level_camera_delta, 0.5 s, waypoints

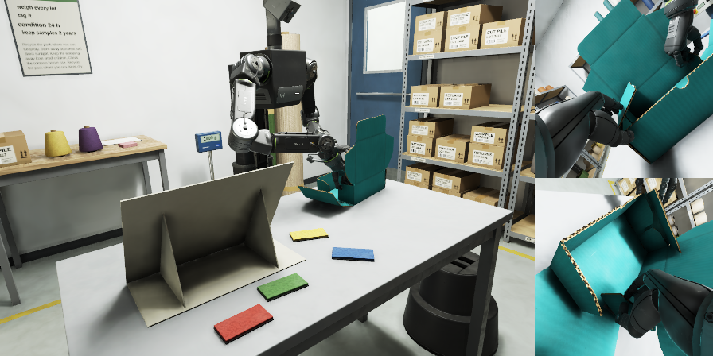R 260 435 1219, 3 93 -36, 78 20 59, 0, tips 15 35 88, 16 48 91, 5 38 52, -9 36 47, -18 35 42. L 336 400 1460, 34 86 -37, -59 50 63, 47, tips 12 -30 105, 18 -89 104, 3 -90 106, -11 -92 102, -28 -93 82. Base. Camera 1281, -2 29 96, 100 5 0

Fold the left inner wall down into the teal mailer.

R499503499500500500500t502509495i501494497m500499502r500500500l500500500 L502521497500502500486t501495499i500499500m500500500r500498500l500498498 B500500500
